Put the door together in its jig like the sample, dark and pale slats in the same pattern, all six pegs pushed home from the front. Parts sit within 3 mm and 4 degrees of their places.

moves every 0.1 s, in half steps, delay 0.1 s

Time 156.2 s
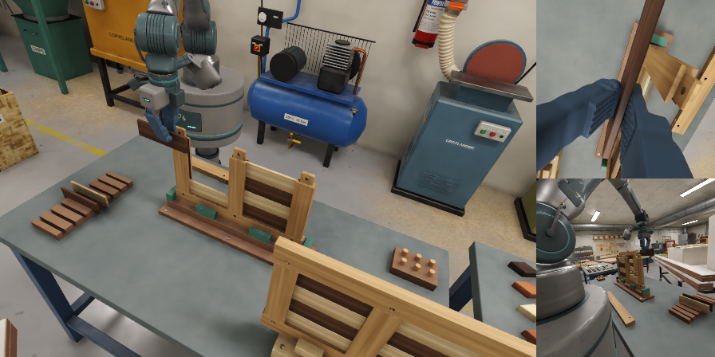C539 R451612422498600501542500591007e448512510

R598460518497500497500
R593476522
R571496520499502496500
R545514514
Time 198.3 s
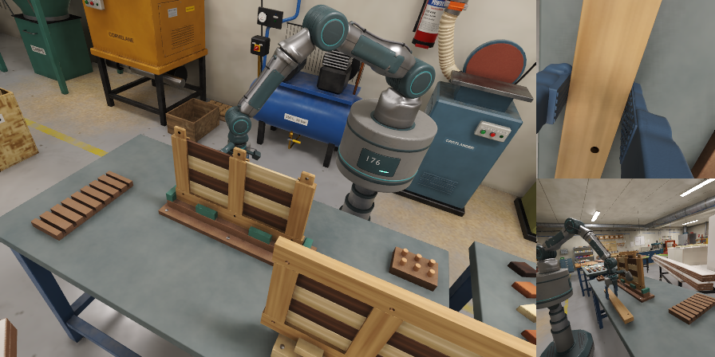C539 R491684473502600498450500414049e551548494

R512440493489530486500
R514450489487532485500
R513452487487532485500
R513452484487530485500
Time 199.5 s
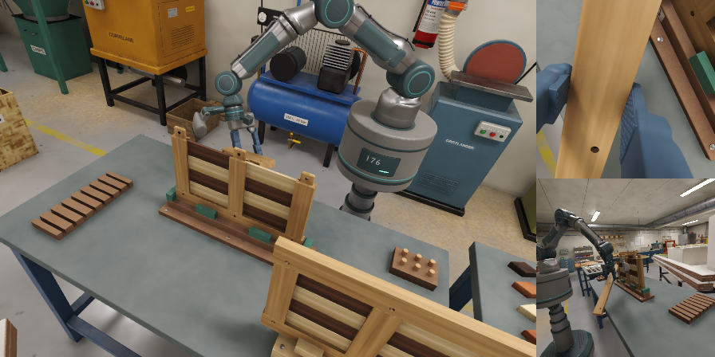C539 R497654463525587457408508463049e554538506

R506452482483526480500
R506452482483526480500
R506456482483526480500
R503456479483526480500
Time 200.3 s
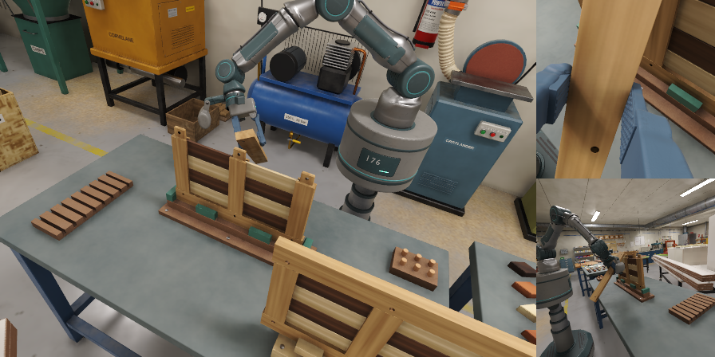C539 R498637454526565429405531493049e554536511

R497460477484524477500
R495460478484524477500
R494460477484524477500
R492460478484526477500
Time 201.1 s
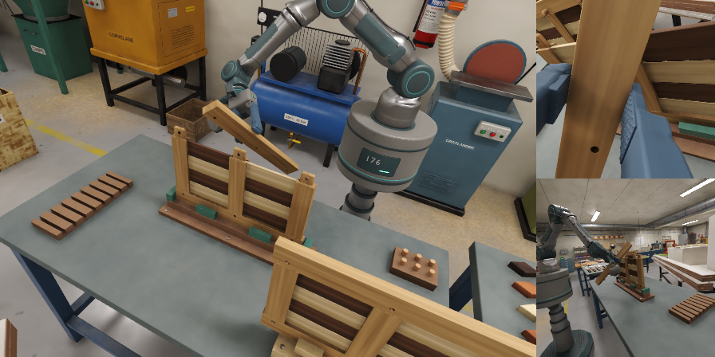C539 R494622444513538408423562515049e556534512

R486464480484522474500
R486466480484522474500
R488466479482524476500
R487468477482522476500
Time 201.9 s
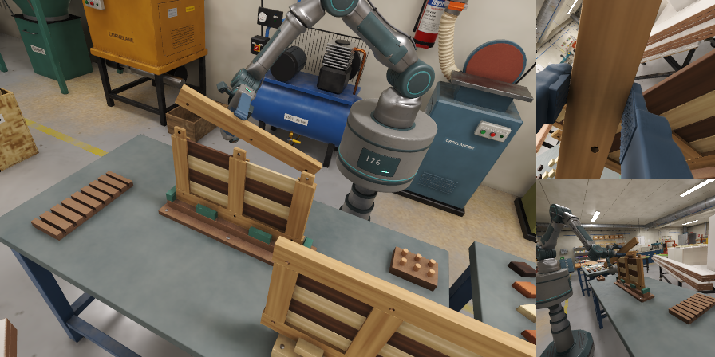C539 R487610434487512402460590516049e558532508

R487480475482522476500
R488484473482522476500
R488490473484522474500
R490496475484522474500
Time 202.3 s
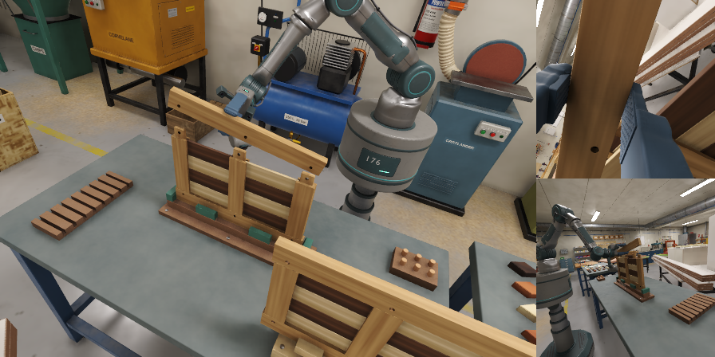C539 R483607428472503404480598509049e559531503

R492504478482522476500
R496514483486516480500
R500520490491510486500
R502514496
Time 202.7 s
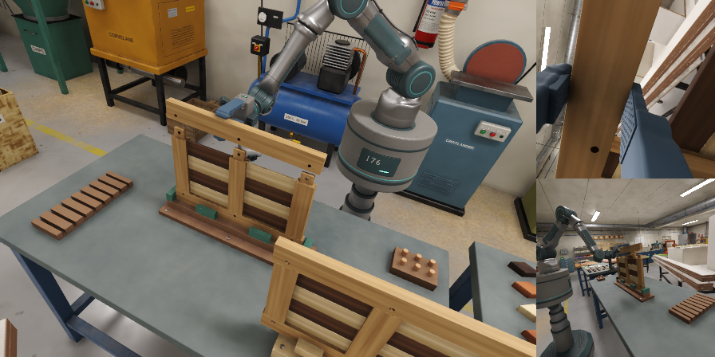C539 R481608423460499408496600501049e560532498

R503502500499502498500
hold
hold
R503494500499500498500
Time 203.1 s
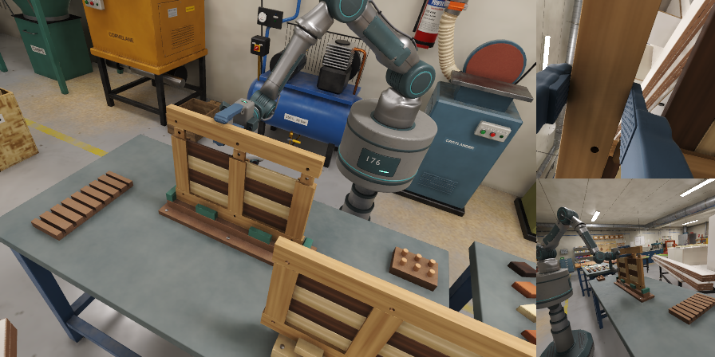C539 R481611423458499409499600500049e559533497

hold
R504496502
R505502503
R507506505497498500500
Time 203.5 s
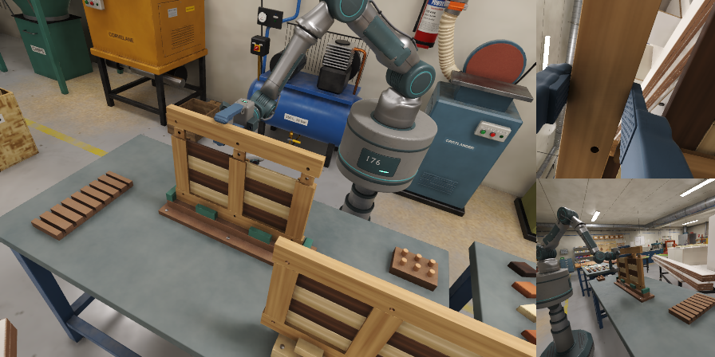C539 R481611423458499409499600500049e559533497

R505506503
R503508503499500498500
R503508500
R503508500
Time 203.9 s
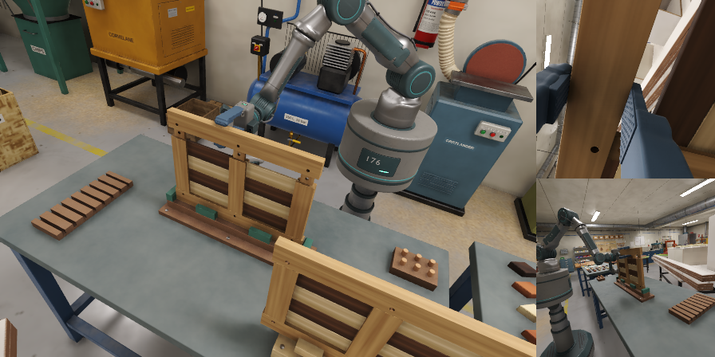C539 R481614423458499409499600499049e558535497

R504506502
R503506503
hold
R503498500
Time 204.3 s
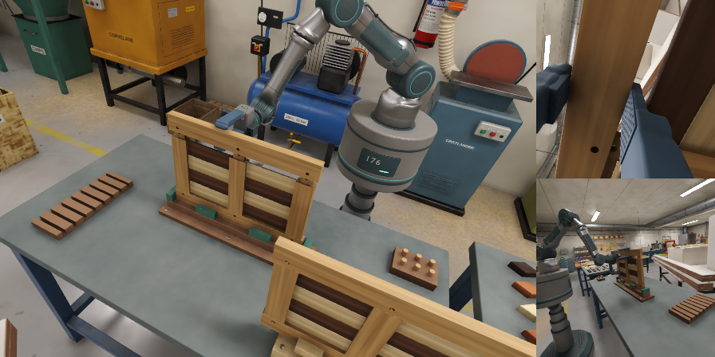C539 R481616423458499409499600499049e557537497

hold
hold
R504496502500500500511
hold
hold
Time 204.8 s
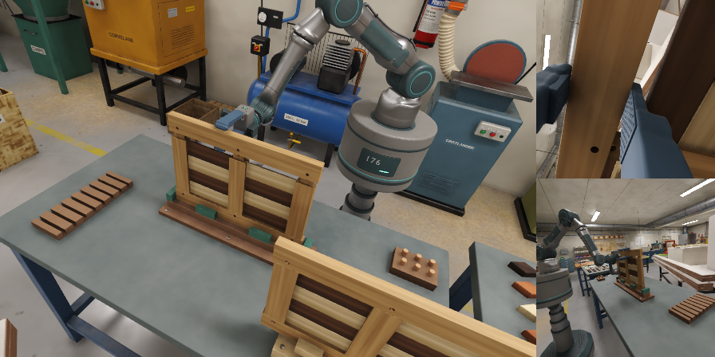C539 R481616423458499409499600499060e557537497

hold
R503496503
R507496512
R511496520
R513494523
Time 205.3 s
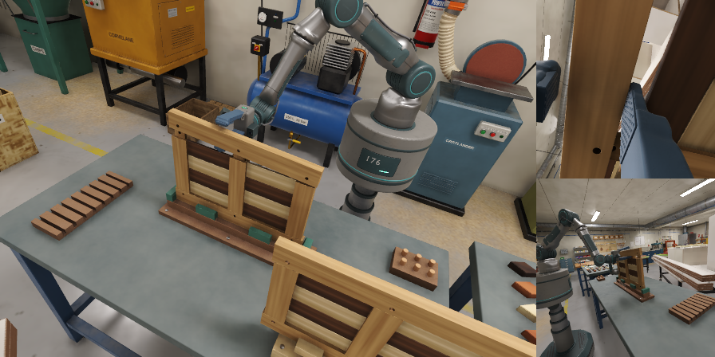C539 R482616424458499409499600499061e557536498

R513494523
R513494523
R512494521
R509496514
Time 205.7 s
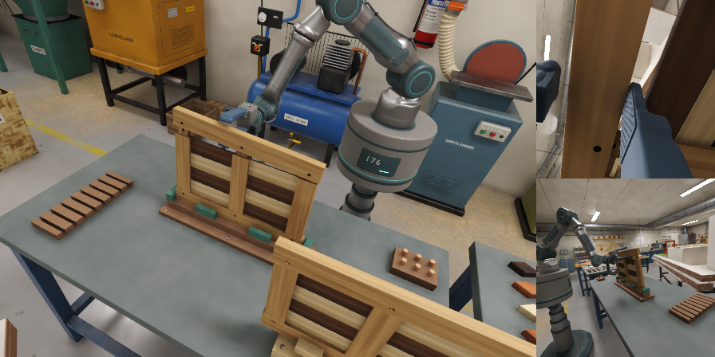C539 R484616428458499409499600499061e557535500

R506496508
hold
hold
R503496500
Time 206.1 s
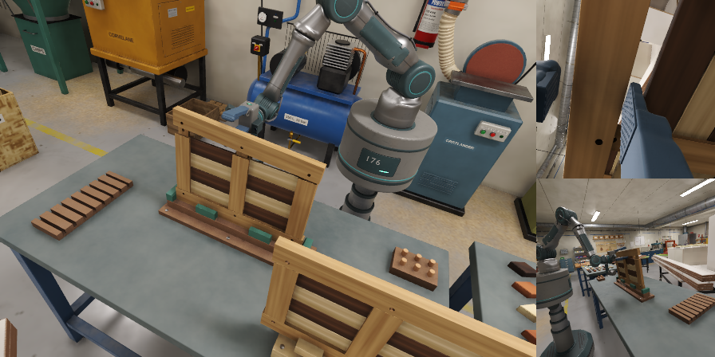C539 R484616430458499409499600499061e557534501

R502500499
R500504497
R501506494
R501506494
R501504494
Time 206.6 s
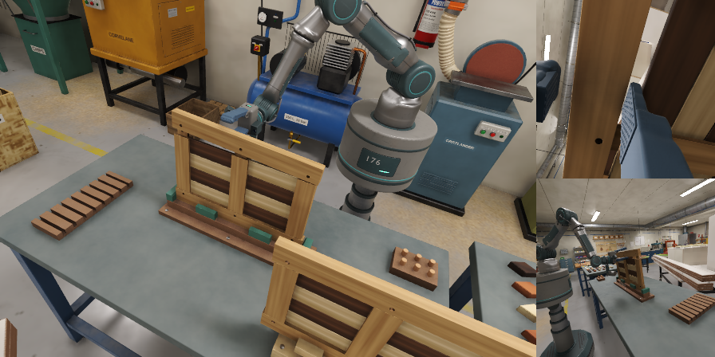C539 R484617429458499409499600499061e556536500

R501504494
R501506494
R499506496
R499506496
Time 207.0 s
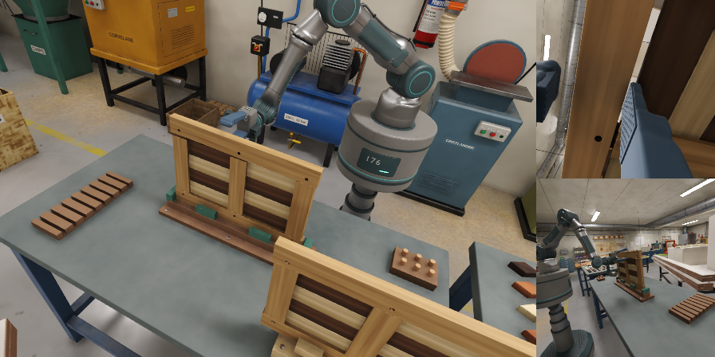C539 R483619427458499409499600499061e556538499

R500504497
hold
hold
hold
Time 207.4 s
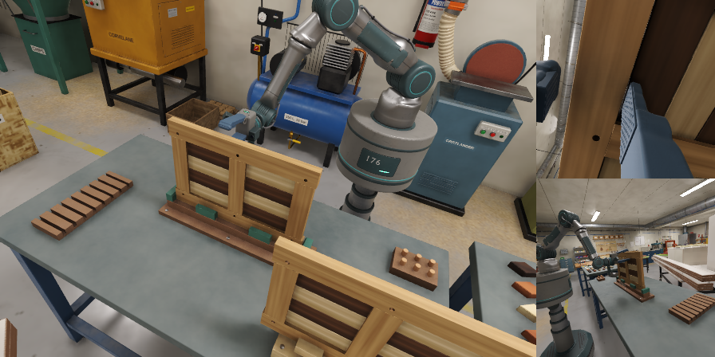C539 R483621427458499409499600499061e555539498

R513496523
R526498541501498502500
R539498535507492502500
R550502511515484506500
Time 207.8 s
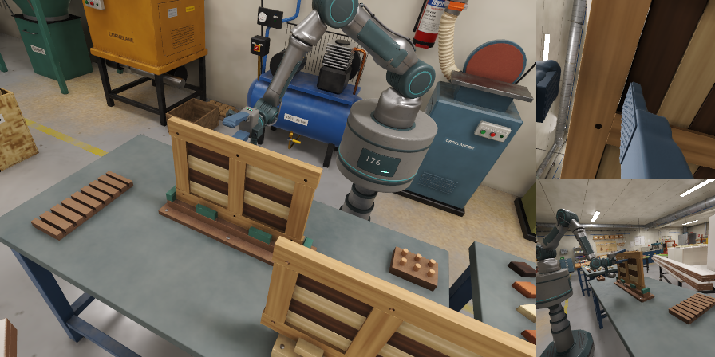C539 R486621432459500409499600500061e555538501

R556504490520476509500
R560508482523474509500
R562508480523472509500
R564510481526472510463
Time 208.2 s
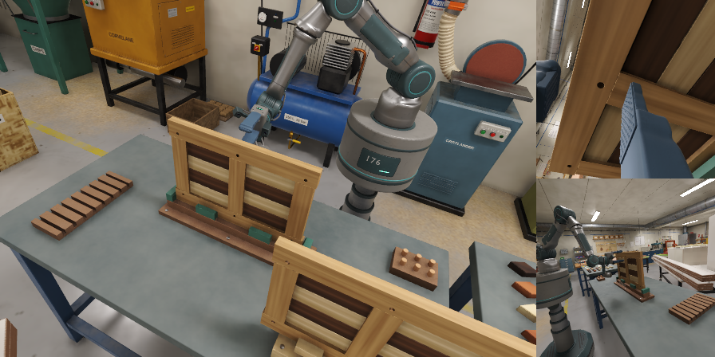C539 R499623429476513404490598516061e559532503

R563512482526472510500
R564512483525472511500
R566512482525472511500
R568510482525472511500
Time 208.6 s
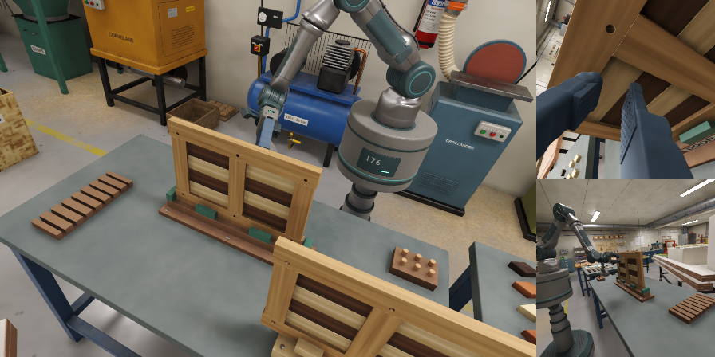C539 R511626426492528404480593529024e562527501

R572512480523472509500
R573514479523472509500
R575514477525472508500
R579514476525472511500
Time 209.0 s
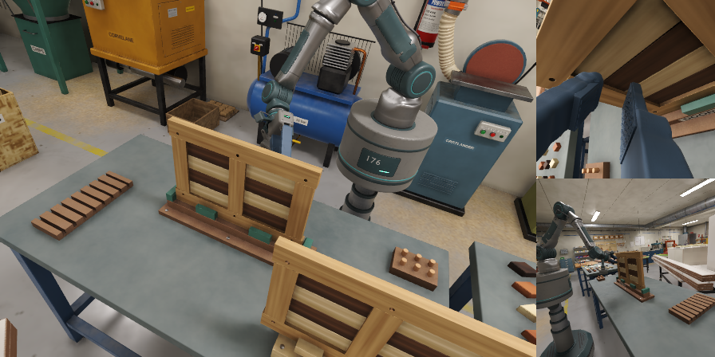C539 R527630421509547412464584541024e570521496

R581516475525472511500
R583516475523470509500
R584516473523470509500
R585518474523472509500
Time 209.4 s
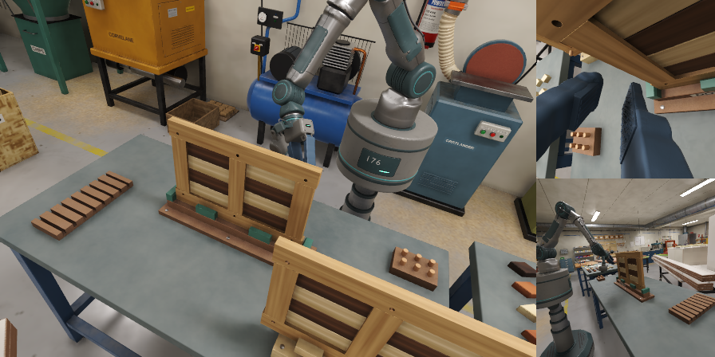C539 R544634415522562425449573546024e578516489

R585520474523472509500
R585522474522472511500
R585524474521470513500
R586522476521470513500
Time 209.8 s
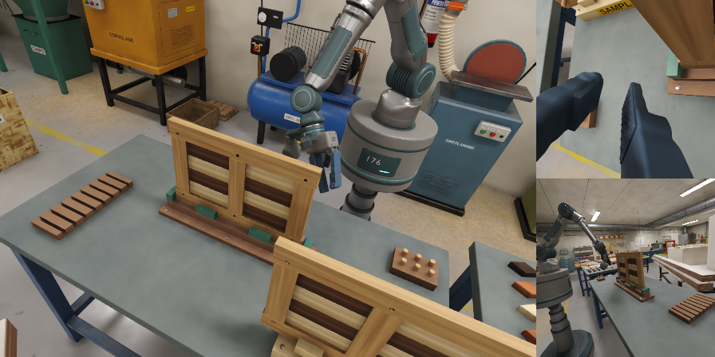C539 R561639410530576442434560545024e586514481

R585522477521472513500
R585524477520472515500
R586526476517470514500
R589526476517470514500
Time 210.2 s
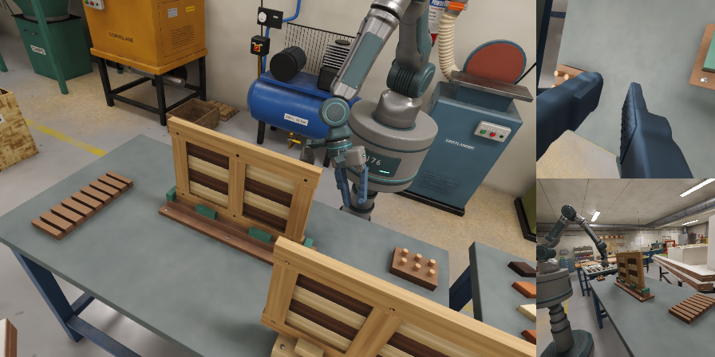C539 R579645404531586461419546537024e596513472

R592528476518470516500
R593528475517470517500
R596530475514470517500
R599532478513470515500
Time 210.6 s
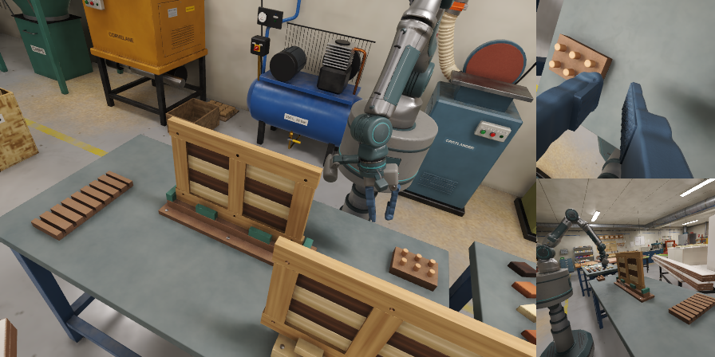C539 R598652399527594478408531522024e608515462

R597536482513470515500
R594536482511468517500
R591534485510468518500
R588534487508468516500
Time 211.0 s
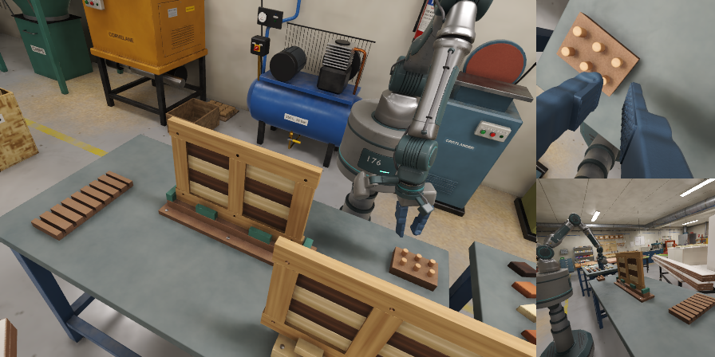C539 R618660395518598492402518503024e621519452

R584534488506468516500
R579534486504468517500
R575536487503468516500
R568540488501468514500
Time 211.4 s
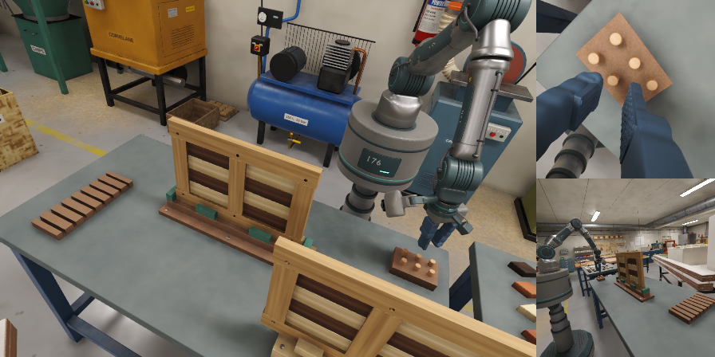C539 R635668391506600499402505479024e635524445

R552542494500476510500
R533538496501484507500
R514522499
hold
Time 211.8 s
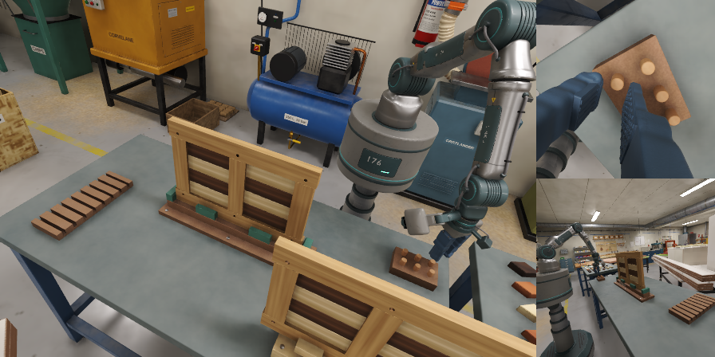C539 R643676390499600501406500467024e643531440

hold
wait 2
R500498503
R498498504
R497498505
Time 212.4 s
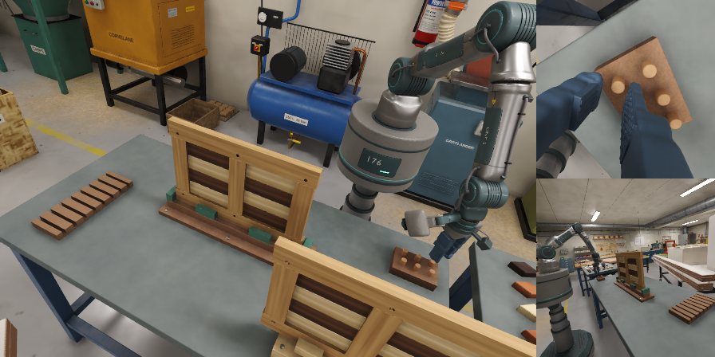C539 R643676390500600500406500467024e642531440

hold
hold
hold
R500522503
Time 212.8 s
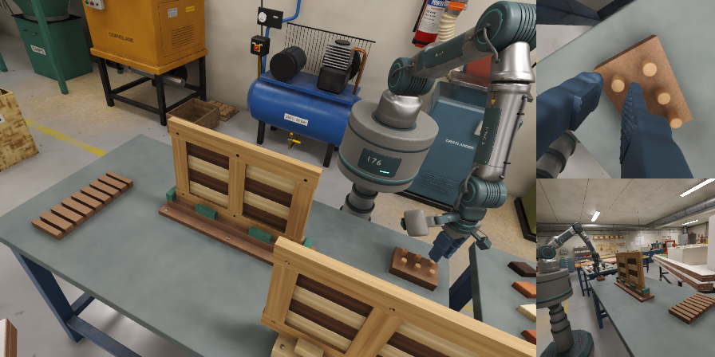C539 R643676390500600500406500467024e642531440

R498544504
R499550506
R501536502
R503518503
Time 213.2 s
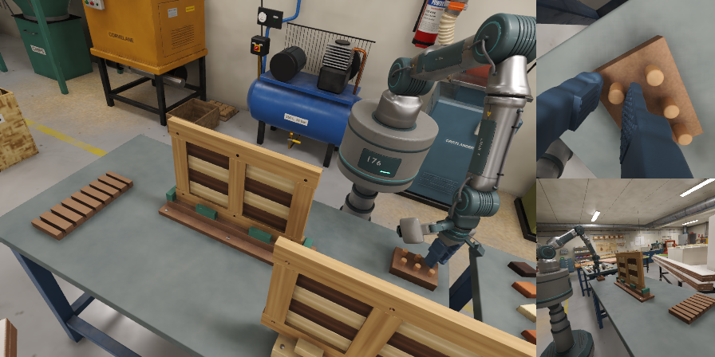C539 R643684390500600501406500467024e642536436

hold
hold
R500496503497500500476
hold
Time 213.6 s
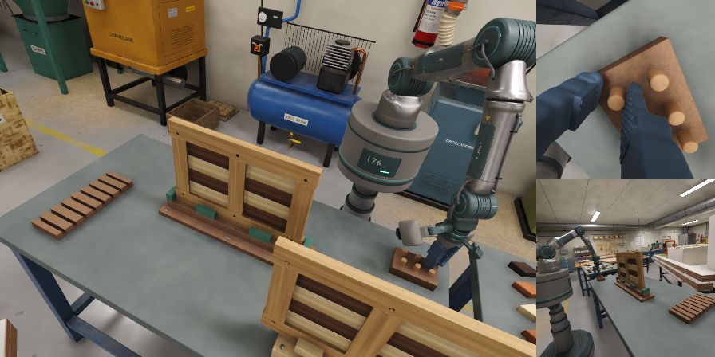C539 R643686390500600500406500467024e643538435

R500498503500500500500
hold
hold
hold
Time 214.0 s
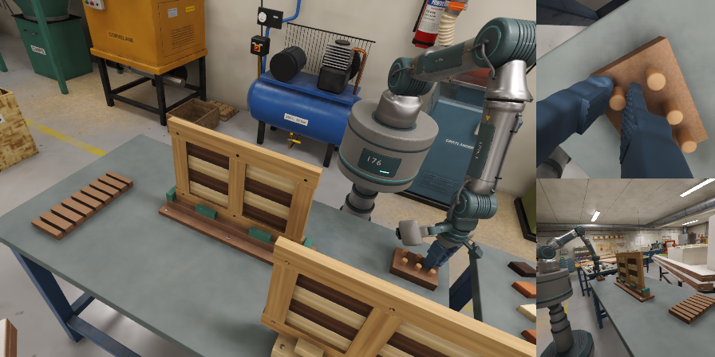C539 R644686390500600500406500467014e643538435

hold
hold
hold
hold
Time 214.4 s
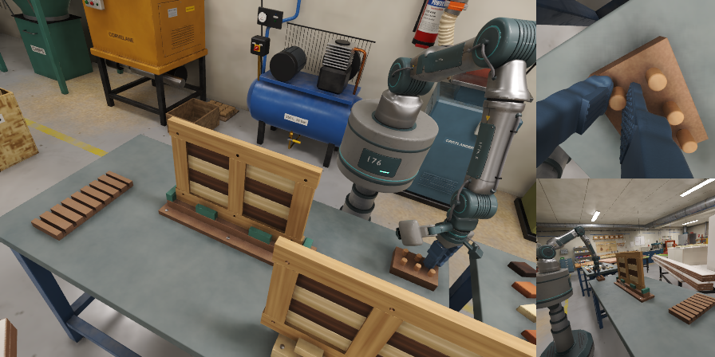C539 R644686390500600500406500467014e643538435

R498474504
R496452501
R482434494493500501500
R462430485484498503500
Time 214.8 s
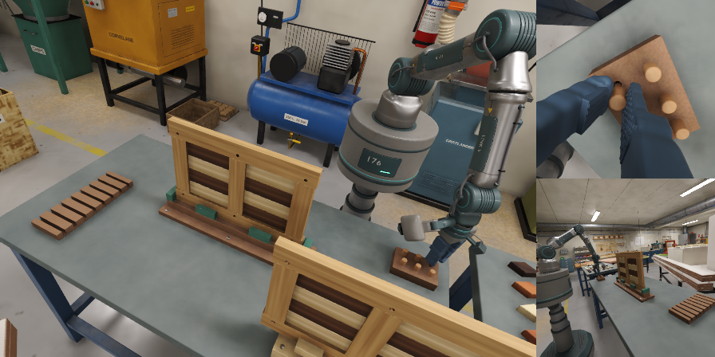C539 R643680390500600499406499467014e642534437

R434438477475498505500
R412454472468498505500
R399476475463500505500
R395494483461502506500
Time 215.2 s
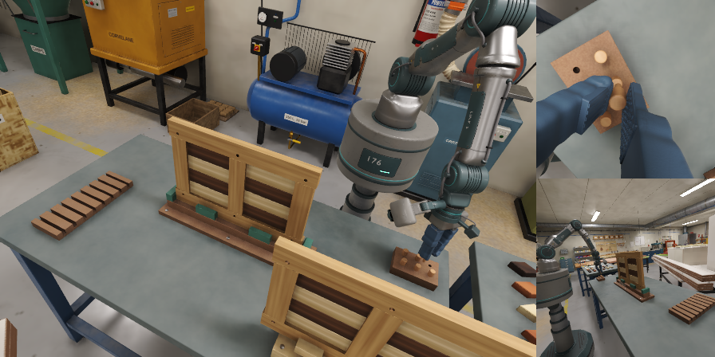C539 R626668384497597477406489467014e632523446

R394512497462502508500
R394522507461504506500
R393528518461504503500
R398528527463506505500
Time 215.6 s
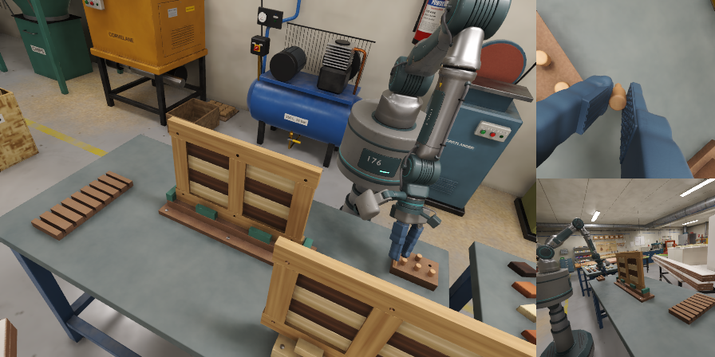C539 R604673384493587451406478474014e617527446

R403526533463508505500
R407522538463510505500
R411516543463510505500
R414510550463510505500
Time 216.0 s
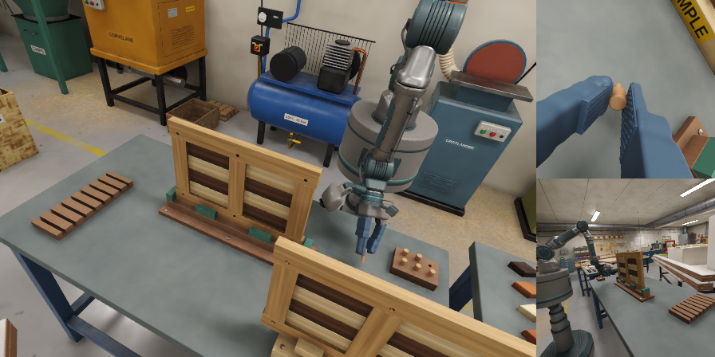C539 R584678392487571431406470487014e597538446

R421506555464512506500
R426502555462512508500
R434496555462514508500
R440492552462514508500
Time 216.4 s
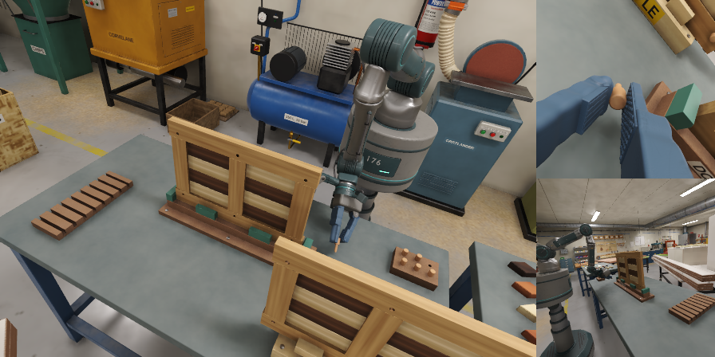C539 R569679402479553418406465501014e582549450

R443488544464514509500
R444486536464516509500
R444484526465516511500
R444484517465516511500
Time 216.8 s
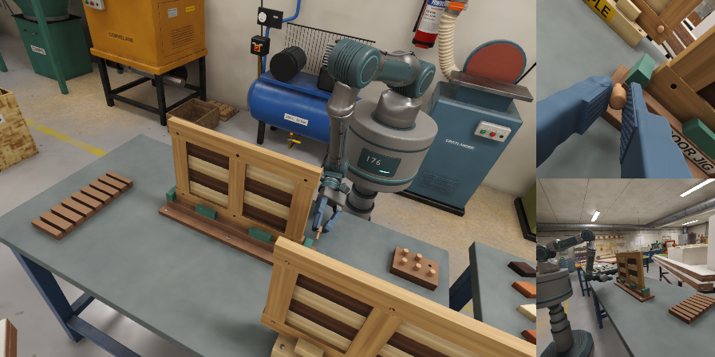C539 R555676411466526410410462523014e564567459

R445482506466516512500
R446482498469514513500
R455486486475512510500
R465490480482508507500
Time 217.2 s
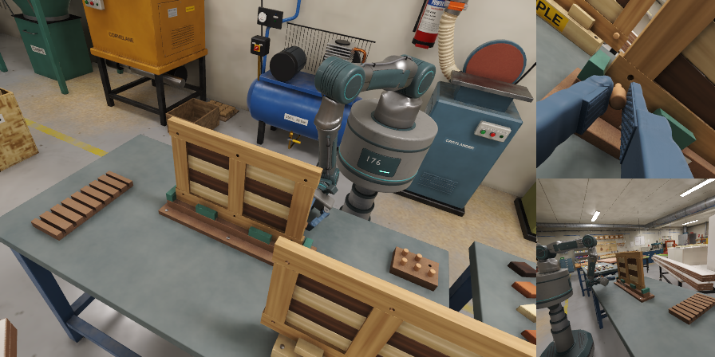C539 R543673411456502410416462540014e560579460

R483492483
hold
hold
R503498500498500501500
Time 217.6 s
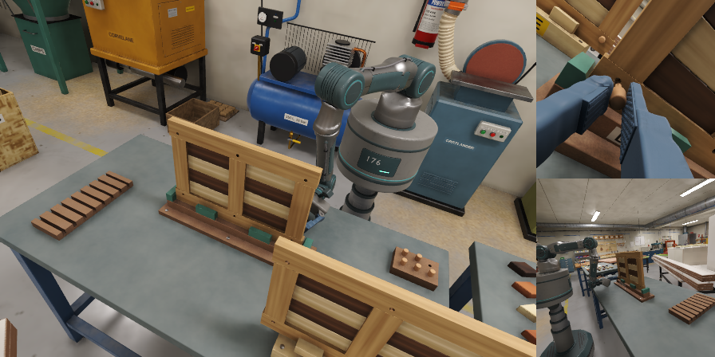C539 R541673408454499411418463543014e561580459

R503498500
hold
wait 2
R503496500
R504496499
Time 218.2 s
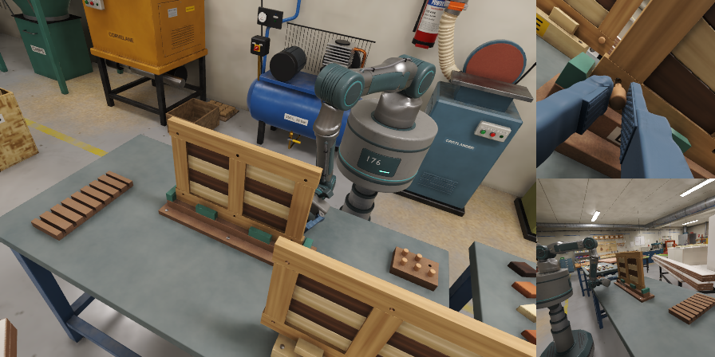C539 R541673408455498411418463543014e561581458

hold
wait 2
R502498499
R499496496
R499496493498500501500
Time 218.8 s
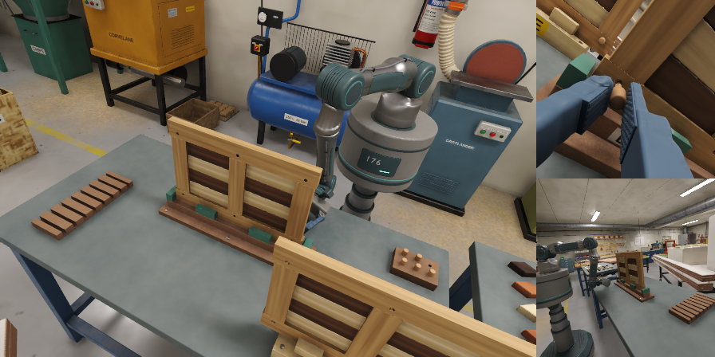C539 R541673408455498411418463543014e562581458

R498496491
R497498490
R497496490
R497496490
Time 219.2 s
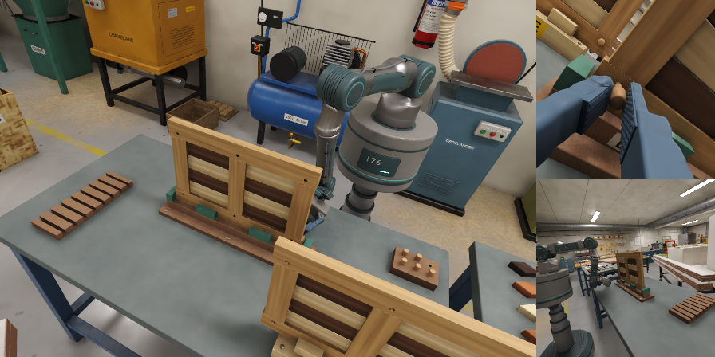C539 R540673406455497411418463543014e562581457

R494496487
R493496485
R493496482
R493496482
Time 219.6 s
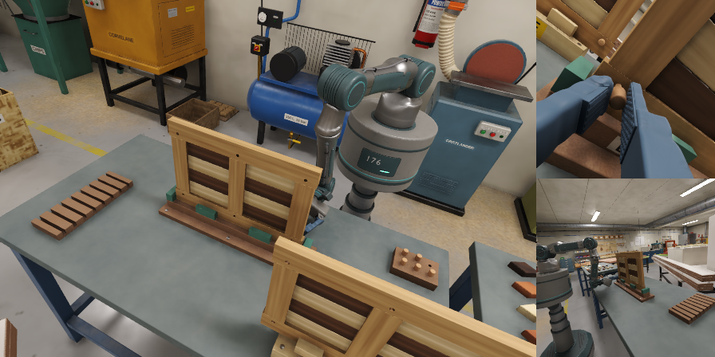C539 R540673405455497411418463543014e563581457

R493496482
R492496484
R493496482
R493496482
